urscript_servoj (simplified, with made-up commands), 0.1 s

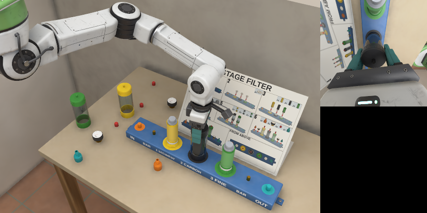R joints 13 84 106 84 -85 -74 166, 607 -426 155, 0 1 -100, -100 -9 0, 59. Torso joints 504. Base. Camera -144 -689 1002, 65 35 -68, 45 -89 -3
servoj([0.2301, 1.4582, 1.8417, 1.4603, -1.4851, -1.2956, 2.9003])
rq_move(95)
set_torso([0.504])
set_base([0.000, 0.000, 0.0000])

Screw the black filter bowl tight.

servoj([0.2304, 1.4576, 1.8419, 1.4592, -1.4850, -1.2953, 2.9005])
rq_move(54)
set_base([0.000, 0.000, -0.0001])
